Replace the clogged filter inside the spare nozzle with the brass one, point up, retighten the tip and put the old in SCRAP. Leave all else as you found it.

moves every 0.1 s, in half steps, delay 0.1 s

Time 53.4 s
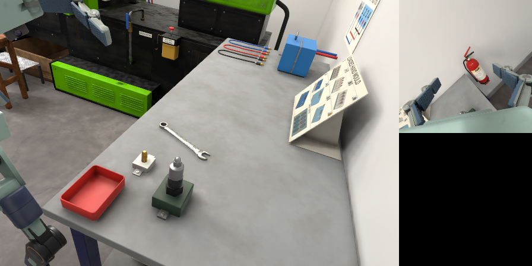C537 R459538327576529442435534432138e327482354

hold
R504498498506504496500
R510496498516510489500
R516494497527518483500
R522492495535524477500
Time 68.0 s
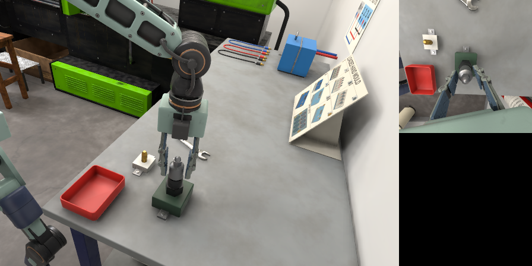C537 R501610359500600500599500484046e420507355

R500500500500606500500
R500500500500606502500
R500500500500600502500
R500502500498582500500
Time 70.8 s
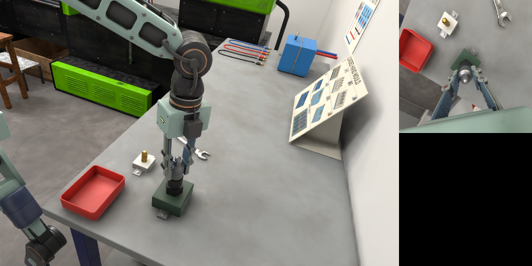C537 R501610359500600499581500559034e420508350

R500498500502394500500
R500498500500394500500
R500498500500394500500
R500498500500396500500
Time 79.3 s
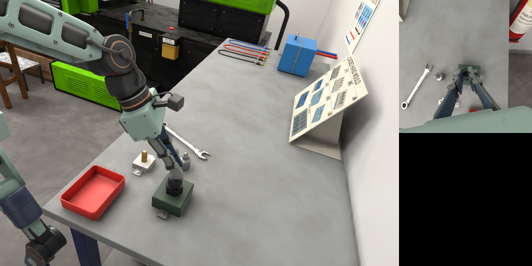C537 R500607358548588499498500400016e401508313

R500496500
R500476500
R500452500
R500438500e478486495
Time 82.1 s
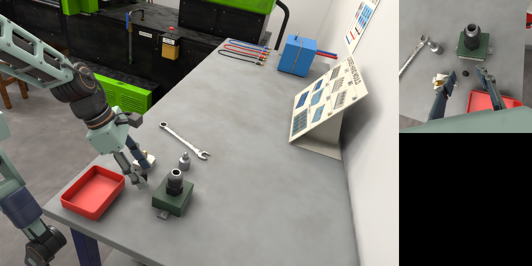C537 R479626367549587503505500400059e403508315

hold
R500488500500498500500
R500468500
R498454512500496500500
R495450534500490500500
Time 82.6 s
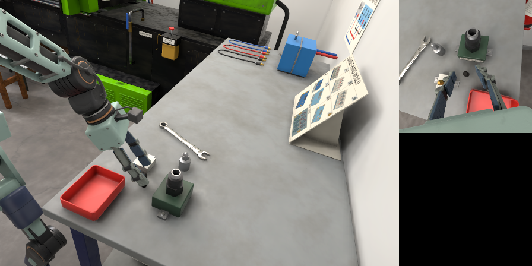C537 R479620368549587504507500400059e399503317

R492464560500486500500e495484520
R489486580500484500500e521500523
R487514578500486500500e537512523
R490536558500488500500e543524516
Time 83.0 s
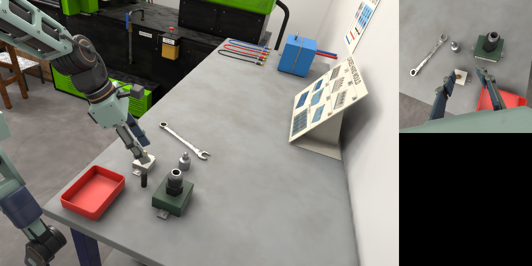C537 R477616381548587508516500401059e399501321

R495544532500492500500
R500536510
R498524502
hold
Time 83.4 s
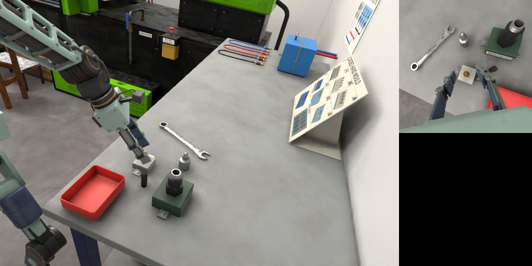C537 R476625388548587510521500402059e408507323

R500502498
hold
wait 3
R502498500
hold
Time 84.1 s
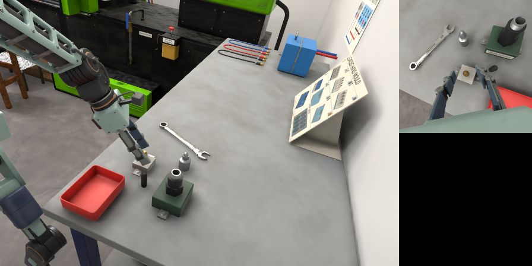C537 R476625387548587510521500402059e408507323

hold
hold
R500500500500500500460
R500498500500500500460
R500498500500500500460
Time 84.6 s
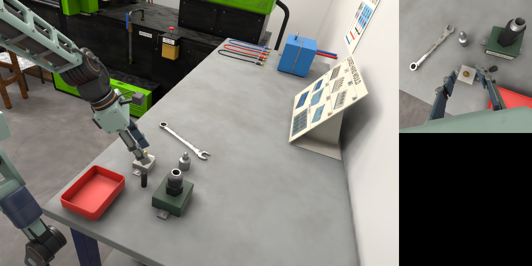C537 R477625387548587510521500402056e408507323

R500498500500500500460
R500500498500500500460
hold
hold
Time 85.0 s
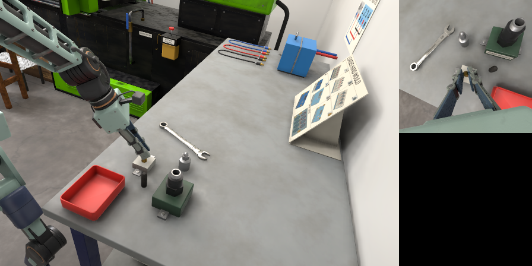C537 R477624387548587510521500402015e408507323

R500496500
R502476500
R504450498e468470503
R512432486500504500500e456468496
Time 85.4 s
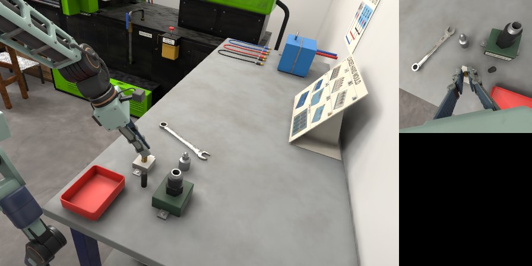C537 R477621387548587510521500402014e406505324

R525426469500508500500e454472490
R542434449500510500500e465486481
R554444434500514500500e477500473
R561448426500514500500
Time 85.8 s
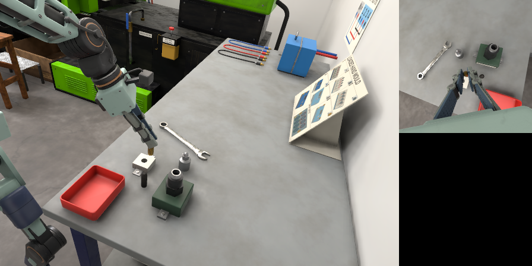C537 R485605377548588506513500401014e397500320

R561450424500514500500
R561452428500516498500
R556462432500516498500
R536492455498512500500
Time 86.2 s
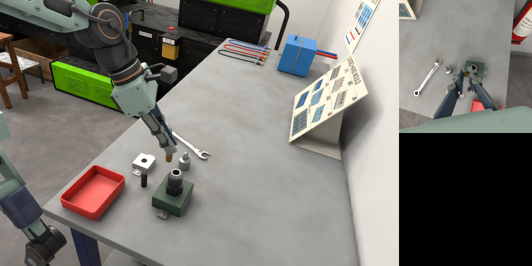C537 R498595361548588502502501400014e396503315

R517520479498508500500
R506520496
hold
R498500500
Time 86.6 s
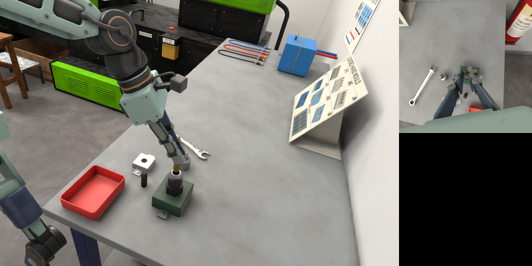C537 R500597358548588499498500400014e398504315

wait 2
R500500500
R500506500
R500516500
R500528500e510512494
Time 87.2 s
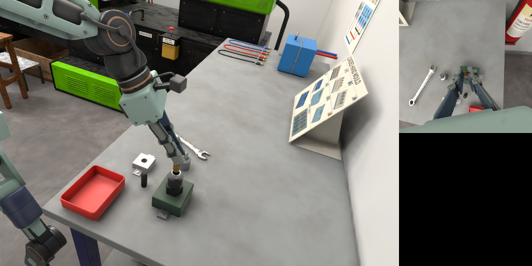C537 R500598358548588499498500400014e398504315

R500534500
R500538498
R500530500500500500500
R498520500
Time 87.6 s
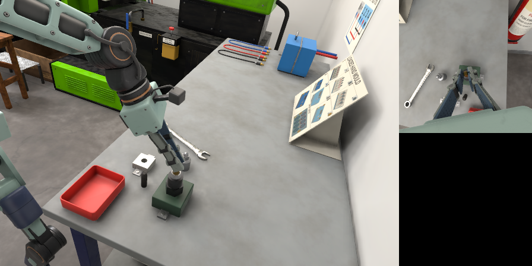C537 R500605358548588499499500400014e400506315

hold
hold
R500500500500500502540
R500500500500500502540
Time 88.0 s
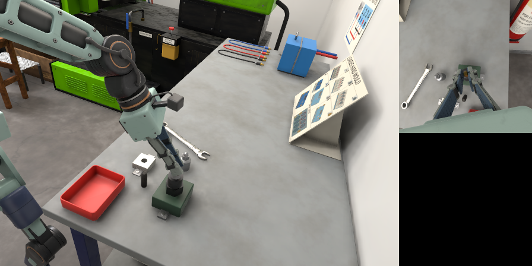C537 R500607358549587500499500400014e401507315

R500500500500500500540
R500500500500500500536
hold
hold
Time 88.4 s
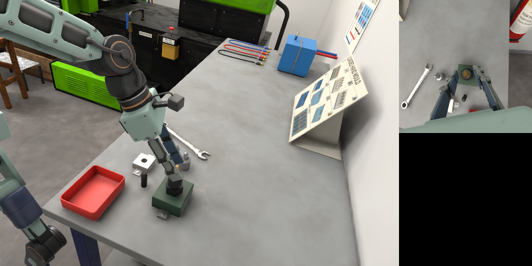C537 R500607358548588499499500400058e401507315

R500496500
R502474500498496504500
R504454504498492510500
R507456524497486520500
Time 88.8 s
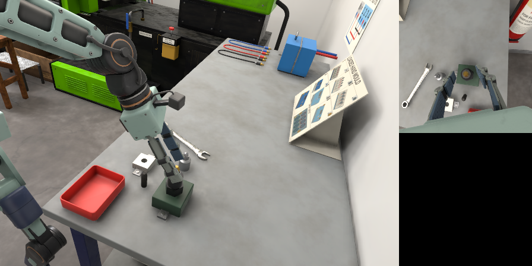C537 R500603358546589500501499400061e401507314

R512474548495482526500
R517500571495480530500
R517520583495478530500e590558551
R519530583493478528500e590564563
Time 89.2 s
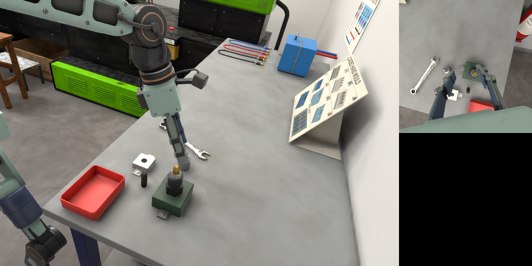C537 R503599368530595502513498401061e411513319

R519532581493480528500
R515542573495480528500
R512550558495482524500
R509552532497488516500
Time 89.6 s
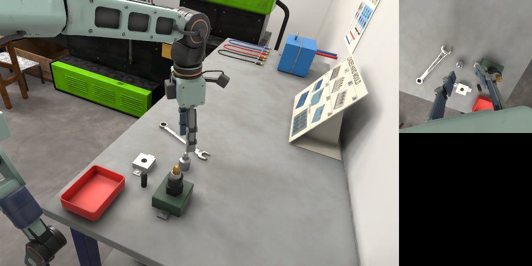C537 R506606385508600501529499404061e429527334

R504544512498494508500
R502524500
hold
hold
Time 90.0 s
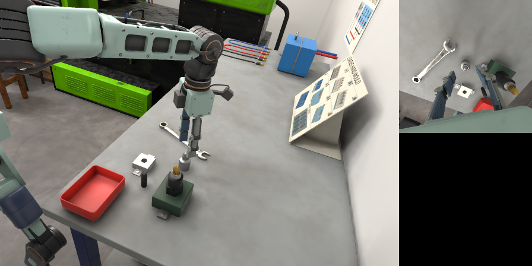C537 R508615390499600500535500406061e435536342

R500500498
R500504500
R500522500
R500546500
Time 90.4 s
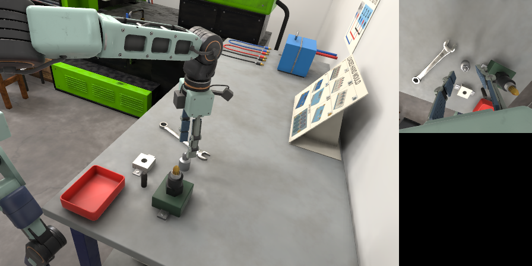C537 R508615390500600500535500406061e435536342

R500564500
R500570500
R500560500e508534492
R500542500e506526492
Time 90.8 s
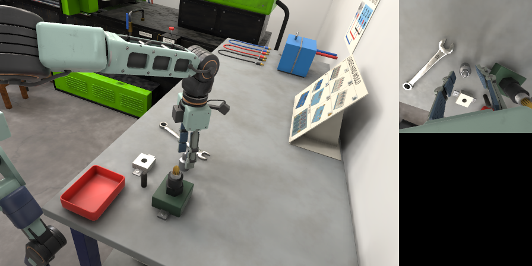C537 R508630390500600500535500406061e437543341

R500520500e502512496
Re500502500
hold
hold
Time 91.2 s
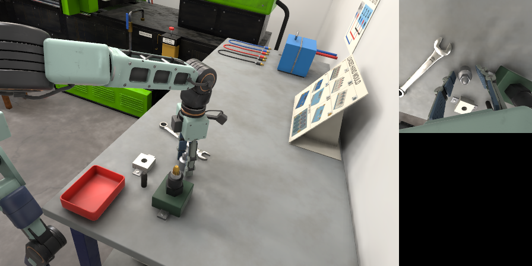C537 R508634390500600500535500406061e438544341

R500500500500498500460
R500500500500498500460
R500500500500500500460
R500500500500500500460
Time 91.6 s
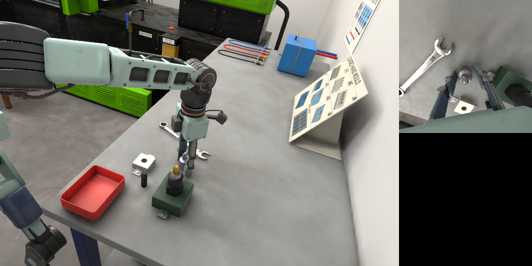C537 R508634390500600500535500406044e438544341

R500500500500500500462
hold
hold
hold
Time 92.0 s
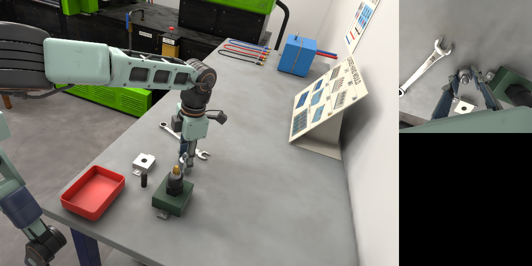C537 R508634390500600500535500406034e438544341

R500496500
R500478500
R500454500
R500432498
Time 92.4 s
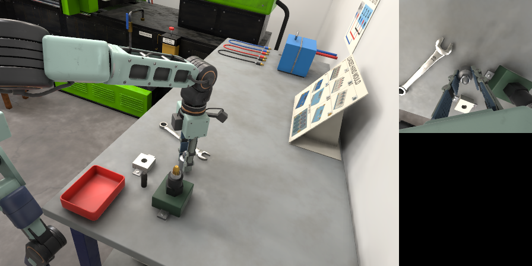C537 R508629390500600500535500406034e437542341

R498422496
R497418484
R495422470
R490432446
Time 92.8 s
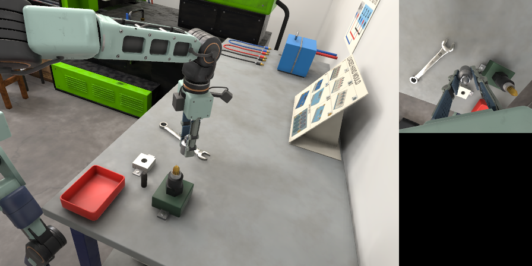C537 R507614387500600500535500406034e435535341

R485444429e472472449
R483450419500498500500e468476443
R485456415e466474449
R485462419500498502500
